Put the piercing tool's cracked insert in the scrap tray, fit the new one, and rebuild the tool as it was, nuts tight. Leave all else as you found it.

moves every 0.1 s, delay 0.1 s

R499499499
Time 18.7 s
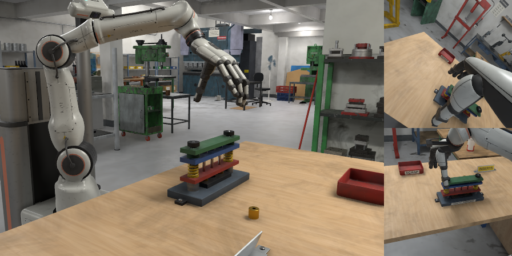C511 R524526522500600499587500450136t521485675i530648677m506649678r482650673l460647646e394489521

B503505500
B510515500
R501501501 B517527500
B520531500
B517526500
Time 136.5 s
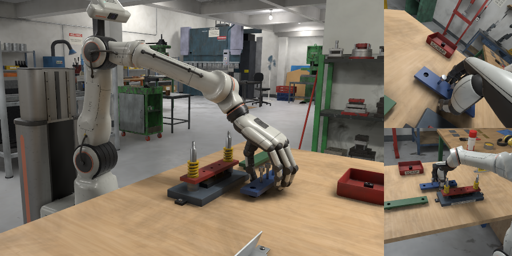C511 R556578479505600505586498449062t521525677i530608678m506608678r482609673l461611655e428489525

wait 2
Rt500503500i500496500m500497500r500497500l500499500
Rt500508500i500490500m500491500r500491500l500493500
Rt500512500i500487500m500488500r500488500l500489500
Rt500511500i500486500m500487500r500487500l500489500
Rt500506500i500499500m500487500r500487500l500489500
Rt500508498i500493498m500498499r500494500
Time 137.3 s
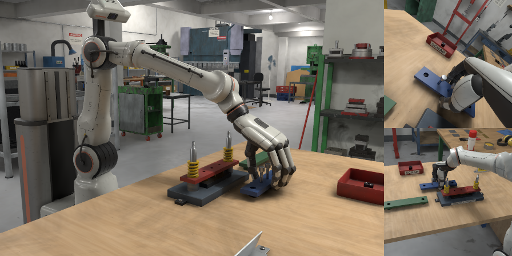C511 R557578479505600505586498449044t521532677i530599679m506597679r482597673l461601655e428489525

Rt502529492i500484495m500495497r501496499
Rt504548483i499474492m500491494r501496498
R499498500t505553480i499472491m500488495r501493498
R499494499t505553480i499470491m500486495l500498500
R500489499t505552480i499470490
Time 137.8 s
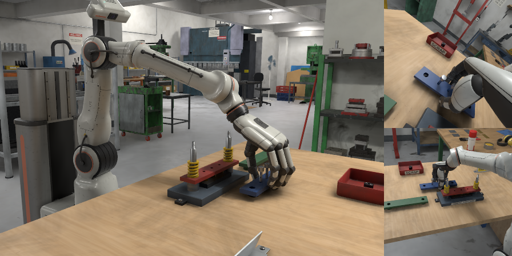C511 R556578479505600505586498450041t522534677i530597678m505596678r482593673l461594655e428489526

R500480500i499469490
R499472500r500492497
R497465500
R495464499
R488462499
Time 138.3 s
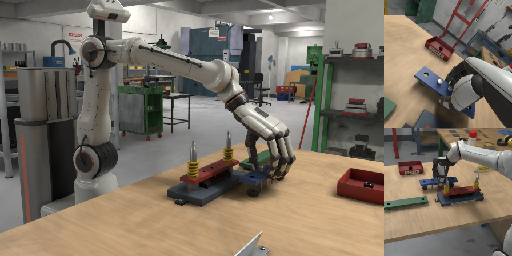C511 R556567479505600505586498449041t523534677i530598679m505595678r482592673l461592655e425489527

R479461499
R471463499t502552480m501486495r501494498
R465468499
R462471498
R463471498
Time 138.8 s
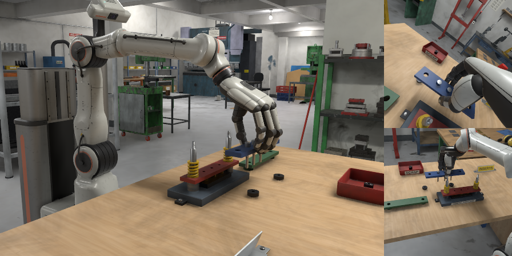C511 R543550478506600505586497449041t522534677i530597679m505595678r482593673l461592655e412489533

R462471498
R462473499
R461476499500499501500
R463482498
R474497498
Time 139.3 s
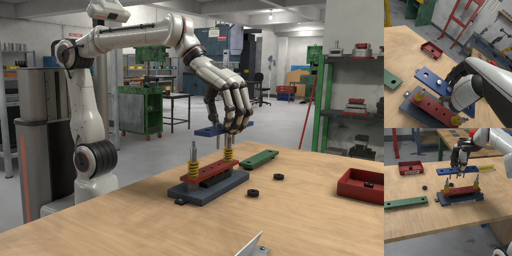C511 R524538477506600505586497449041t522534677i530597679m505595678r482593673l461592655e401491540

R486512499
R495512500
hold
hold
hold
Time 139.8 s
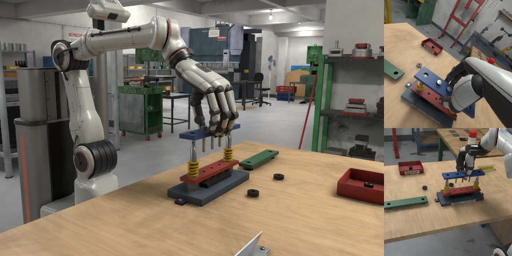C511 R517541477506600505586498450041t522534677i530597679m505595678r482593673l461592655e397493544

hold
R500501499501500501500
R501506498501499501500
R501511498501499501500
R500513499
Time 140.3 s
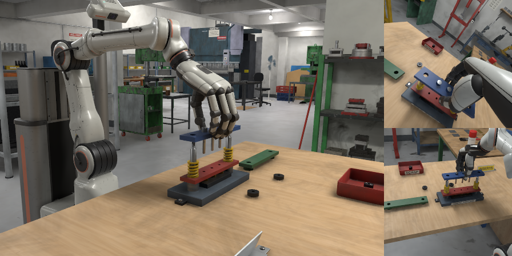C511 R517543477504600506587499450041t522534677i530597679m505595678r482593673l461592655e398492544

R499514499
R499514500t502552480
R499513500
R500513499
R500509499
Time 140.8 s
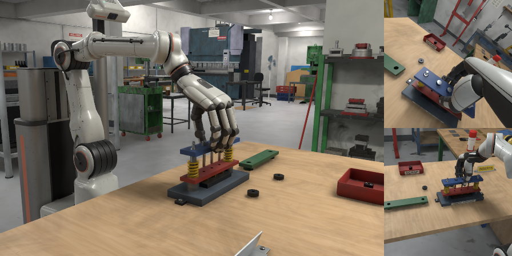C511 R517554477504600507587500451041t522534677i530597679m506595678r482593673l461592655e398492544

R500506499
R500502499
hold
hold
R500500500t500528493i499484496m501493498r500497499
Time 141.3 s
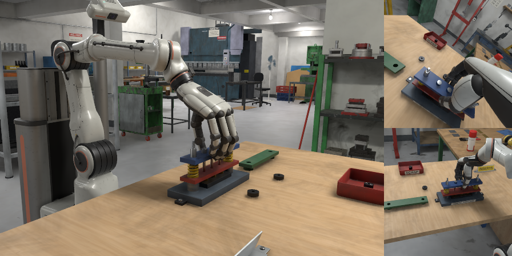C511 R517557477504600507587500450041t522534677i530597679m506595678r482593673l461592655e398492544

Rt501500500i500499500m500499500r500499500
Rt500499500i500501500m500501500r500501500l500501500
Rt500499500i500502500m500502500r500502500l500502500
R499501500t500500499i500502500m500503500r500503500l500503500
Rt500499500i500503500m500503500r500503500l500504500
Rt500494499i500507499m500508499r500509500l500512500
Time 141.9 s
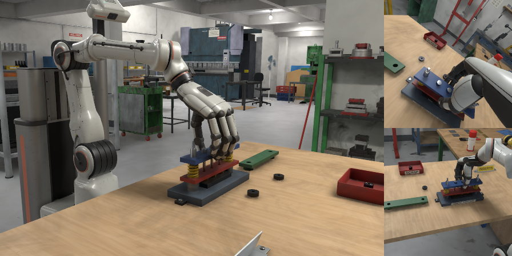C511 R517557477504600507587500451047t522530677i530600679m506598678r482595673l461595655e398492544

Rt499490499i500510499m500511499r500513500l500517500
Rt499494500i500507500m500508500
Rt499499500i500503500
hold
Rt500502500i500499500
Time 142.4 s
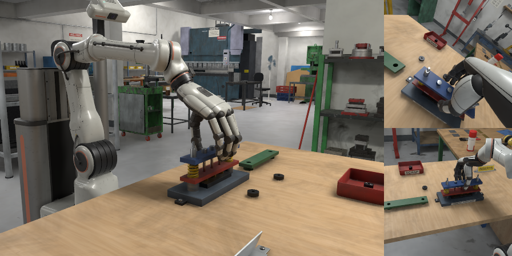C511 R517557477504600507587500451064t521524677i530609678m506608678r482609673l461612655e398492544

R500493500
R500482500
R504472506
R512468517
R520477529
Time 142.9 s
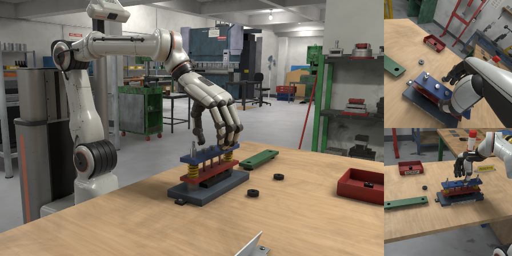C511 R519548479504600507587500450063t521524677i530608678m506608678r482609673l461612655e398492543

R526496537
R530510541
R530515542500500499500
R530515542500500499500
R530514542
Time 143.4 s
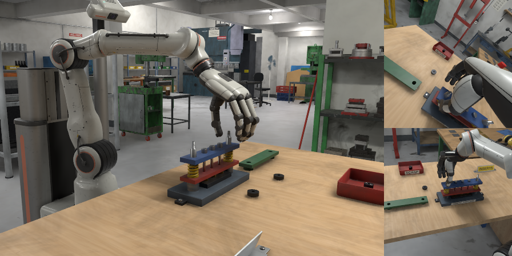C511 R534549500504600505587499450062t521524677i530608678m506608678r482609673l461612655e399491535

R530514541
R530515541500500499500
R530515541
R530515541
R529515541
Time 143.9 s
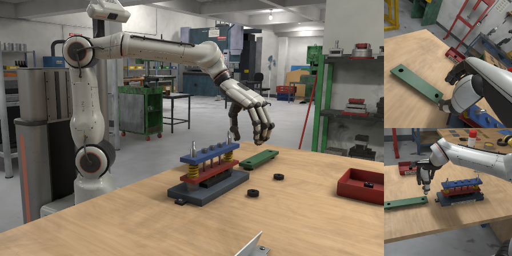C511 R551557522504600504587499450062t521524677i530608678m506608678r482609673l461612655e411489529

R529515541
R524517534500500499500
R515521520
R507518508
R501509501
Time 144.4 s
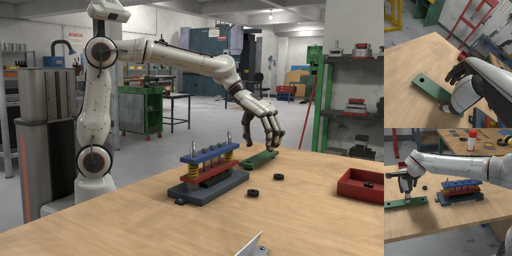C511 R563567540504600503587498450062t521524677i530608678m506608678r482609673l461612655e427489531

hold
hold
hold
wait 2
R499499498
hold
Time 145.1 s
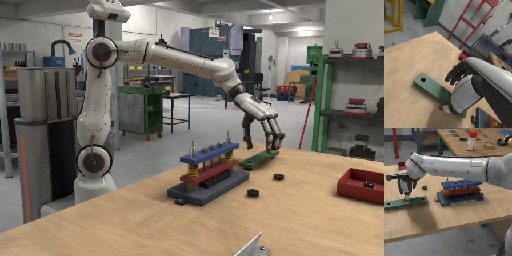C511 R563568540505600504587498450062t521524677i530608678m506608678r482609673l461612655e428489531

hold
hold
R498507499
R499515499
R499519500
R499517500
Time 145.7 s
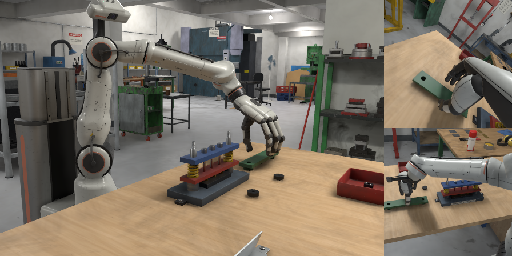C511 R563572540505600504587498450062t521524677i530608678m506608678r482609673l461612655e428489531

R499513500
R499509499
R499504499
hold
hold
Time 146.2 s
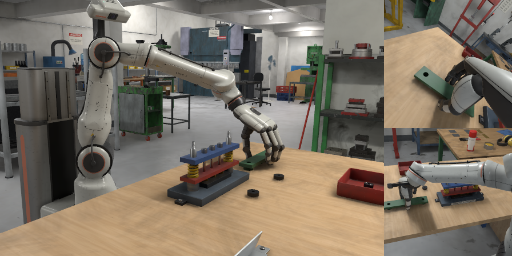C511 R563578540505600504587498450062t521524677i530608678m506608678r482609673l461612655e430489531

Rt500503500i500497500m500497500r500497500l500499500
Rt500509500i500491500m500491500r500491500l500493500
Rt500512500i500487500m500488500r500487500l500489500
Rt500511500i500487500m500488500r500487500l500489500
Rt500501500i500491500m500487500r500487500l500489500
Rt500508498i500493498m500498499r500495500
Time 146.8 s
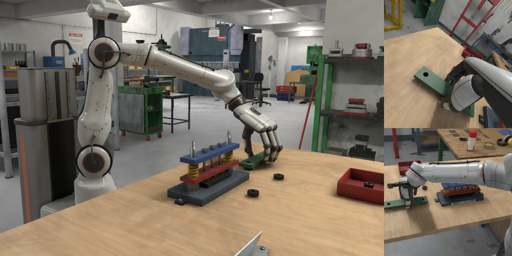C511 R563578540505600504587498450044t521532677i530598679m506597679r482595673l461601655e430489531

Rt502529492i499485495m500495497r501496499
Rt504549483i499478492m501492495r500501500
Rt505553480i499473491m501489495r500497499
R499494499t505552480i499471491m501487495r501492497l500499500
R500487499r501491497l500498500
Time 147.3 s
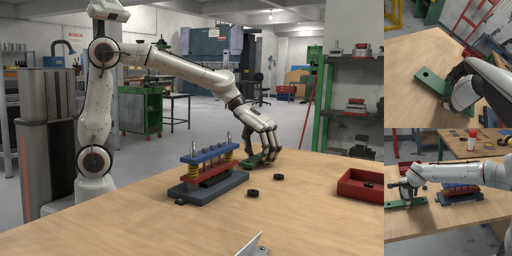C511 R563578540505600504587498450041t522534676i530597678m506596678r482594674l461595655e430489531

R500474499m500486495
R499461500r501492498
R499450500
R498448499
R496448496
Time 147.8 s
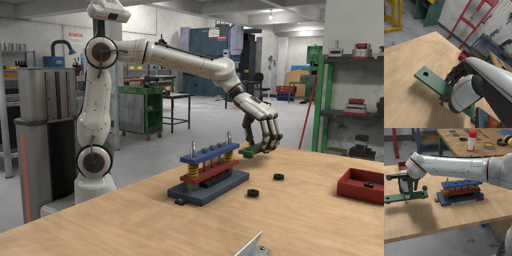C511 R563566540505600504587498450041t523534676i530598679m506596678r482593673l461593655e427489531

R493452493
R489456487
R484460480
R479469473
R476476468
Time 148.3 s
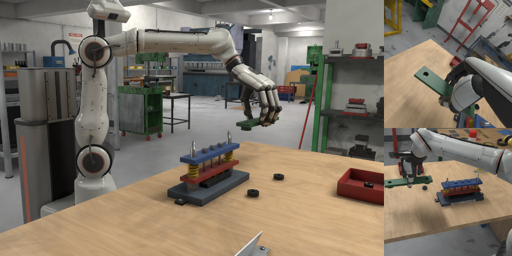C511 R558541533505600504587498450041t523534676i530598679m506596678r482593673l461593655e419489529

R474485466t503550481r500492497
R473489465
R473492464
R472493463
R472493464
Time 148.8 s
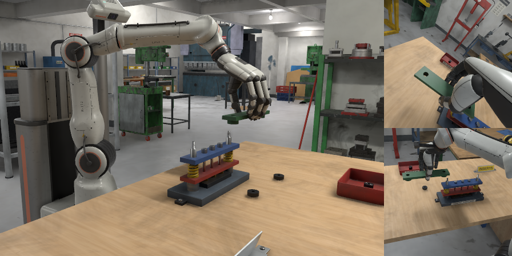C511 R546536516505600504587498450041t523534676i530598679m506595678r482592673l461593655e409489530

R472493464
R473493464
R473494464
R473494464t502550480
R473493464
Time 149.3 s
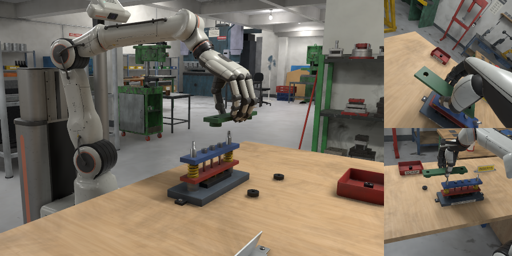C511 R531535496505600505587498450041t523534676i530598679m506595678r482592673l461593655e399491536

R473493464
R475496466
R482504475
R489511485
R495509495
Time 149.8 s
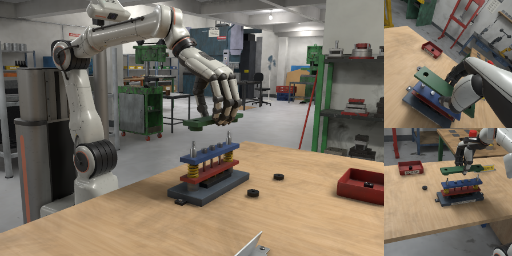C511 R518535478505600505587498450041t522534676i530598679m506596678r482593673l461593655e398492543

R498501499
hold
hold
Rt501550481i499470490
hold
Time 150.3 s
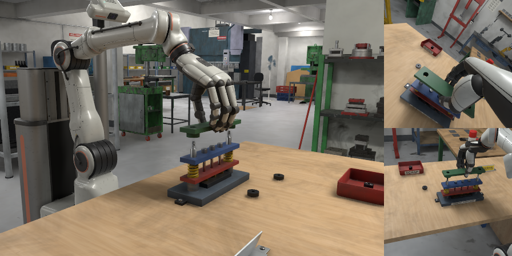C511 R517538477505600504586498450041t522534676i530598679m506596678r482593673l461593655e398492543

hold
R500496501
hold
R499497500
hold
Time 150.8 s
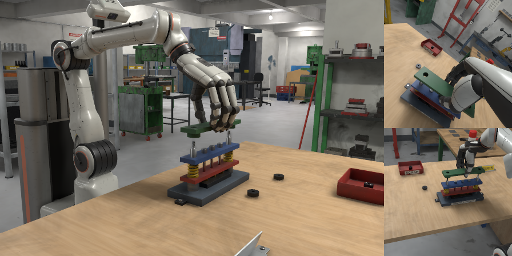C511 R517538477504600504586498450041t522534676i530597679m506596678r482593673l461593655e398492543

R499496500
R499498500
R499502499501499499500
R499508498
R499512499
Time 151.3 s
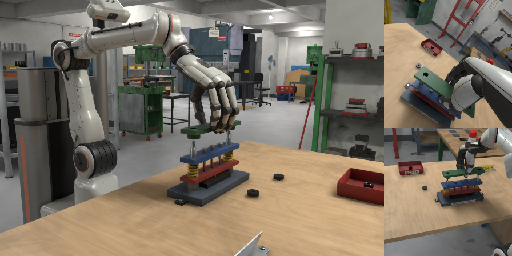C511 R517539477505600505587498450041t522534676i530597679m506596678r482593673l461593655e398492544

R499515500
R499515500
R499513500
R499511499
R499505499
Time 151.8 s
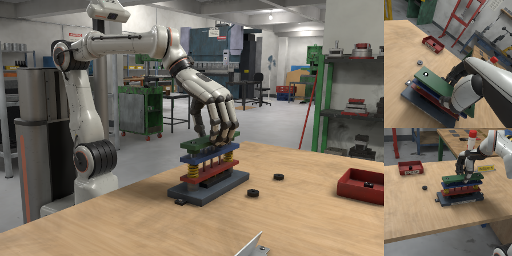C511 R517550477505600506587498450041t522534676i530597678m506596678r482593673l461593655e397493544

R499499499
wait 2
R500500499t500527493i499484496m500493498r501496499
Rt500501500i500499500m500499500r500499500
Rt500499500i500501500m500501500r500501500l500501500
Rt500499500i500502500m500502500r500502500l500502500
R499500500501500500500t500500499i500502500m500503500r500503500l500503500
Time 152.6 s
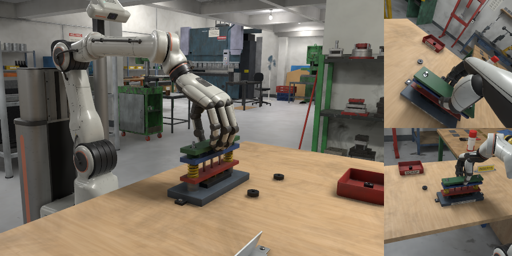C511 R517551476505600505587498450046t522531677i530599679m505596678r482594673l461593655e397493544

Rt500499500i500503500m500503500r500503500l500504500
Rt499494500i500507500m500508500r500510500l500512500
Rt499490500i500509500m500510500r500513500l500516500
Rt499494500i500506500m500508500
Rt500498500
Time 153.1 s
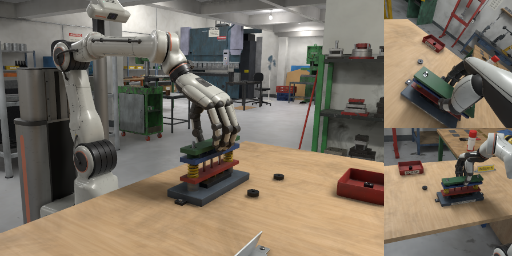C511 R517551476505600506587498450062t521524677i530607679m505606678r482606673l460609656e398493544

Rt500502500i500500499
hold
R499496500
R499489500
R499484500
R500482500
